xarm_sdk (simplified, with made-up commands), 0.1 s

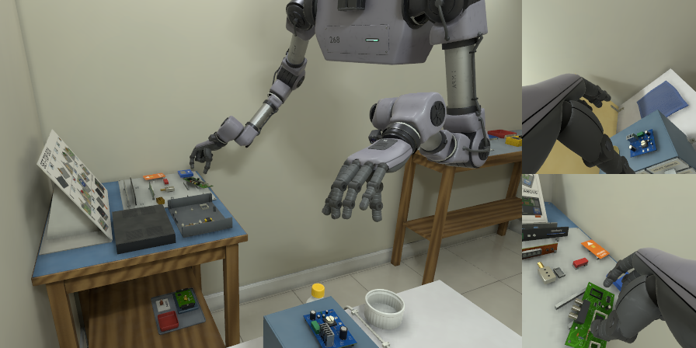R 224 -607 73, 26 -4 -97, 21 -97 9, 33, tips 15 14 124, 23 79 125, 5 43 74, -11 40 66, -27 38 59. L 437 314 293, 35 14 -93, -94 10 -34, 96, tips 15 12 123, 26 -105 124, 5 -106 125, -16 -106 122, -40 -102 103. Base. Camera 915 654 566, -59 -73 -34, -78 62 1
right.set_servo_cartesian([224.4, -607.1, 73.3, 174.5, -14.2, 13.4])
right.set_gripper_position(290)
right.move_thumb(15.2, 13.6, 124.4)
right.move_index(23.4, 79.4, 125.3)
right.move_middle(5.0, 43.4, 74.3)
right.move_ring(-11.3, 40.1, 66.1)
right.move_little(-27.1, 37.7, 59.5)
left.set_servo_cartesian([436.8, 313.7, 292.9, -160.1, 9.6, -92.7])
left.set_gripper_position(850)
left.move_thumb(15.0, 12.0, 123.1)
left.move_index(25.9, -105.5, 124.4)
left.move_middle(5.0, -106.2, 125.3)
left.move_ring(-16.1, -106.3, 121.7)
left.move_little(-39.7, -102.0, 103.2)
base.move(0.0, 0.0, 0.0)

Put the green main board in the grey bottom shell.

right.set_servo_cartesian([225.5, -605.6, 73.1, 174.4, -13.9, 13.5])
right.set_gripper_position(293)
right.move_thumb(15.2, 13.2, 124.4)
right.move_index(23.4, 79.7, 125.5)
right.move_middle(5.0, 43.5, 74.2)
right.move_ring(-11.3, 40.1, 66.0)
right.move_little(-27.1, 37.7, 59.4)
left.set_servo_cartesian([437.3, 314.6, 293.4, -160.1, 9.7, -92.6])
left.move_index(25.9, -105.4, 124.4)
base.move(0.1, -0.2, 0.0)
